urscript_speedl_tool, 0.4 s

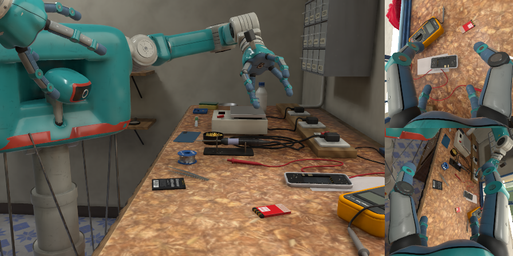R -211 4 592, 39 50 77, 91 -7 -41, 126, tips 0 -73 123, 72 0 123, 0 72 123, -72 0 123. L 185 96 841, 21 72 -67, -89 -15 -44, 104, tips 0 59 123, 59 0 123, 0 -59 123, -59 0 123. Camera 308, 0 22 98, 100 1 0

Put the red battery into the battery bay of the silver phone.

speedl(in_tool([-0.001, 0.001, 0.000, 0.00, 0.00, 0.00]), a=5) # right
rq_move(0) # right
set_thumb([0.000, 0.000, 0.000]) # right
set_index([0.000, 0.000, 0.000]) # right
set_middle([0.000, 0.000, 0.000]) # right
set_ring([0.000, 0.000, 0.000]) # right
speedl(in_tool([0.014, 0.136, 0.173, 0.12, -0.21, -0.48]), a=5) # left
rq_move(44) # left
set_thumb([0.000, 0.000, 0.000]) # left
set_index([0.000, 0.000, 0.000]) # left
set_middle([0.000, 0.000, 0.000]) # left
set_ring([0.000, 0.000, 0.000]) # left
